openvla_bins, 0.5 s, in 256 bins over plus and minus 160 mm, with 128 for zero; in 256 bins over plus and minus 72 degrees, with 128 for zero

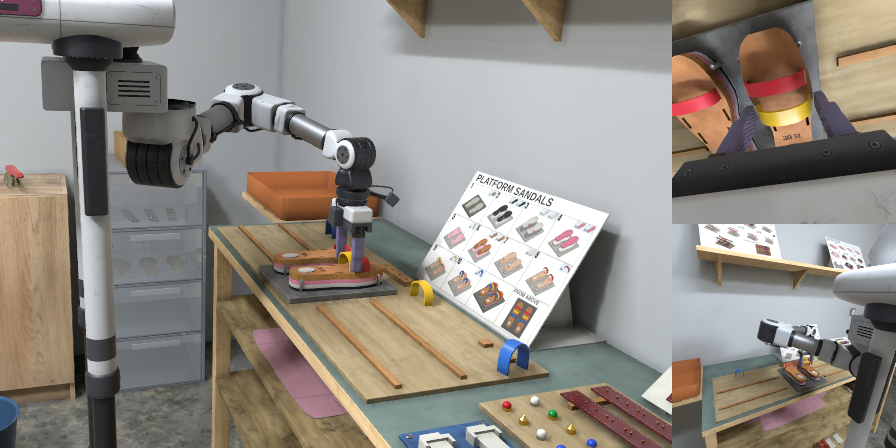R 26 75 1468, -6 97 25, 37 25 -90, 71. Base. Camera 508, 6 -97 -25

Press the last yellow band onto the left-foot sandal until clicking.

154 90 112 128 128 128 165 128 128 128
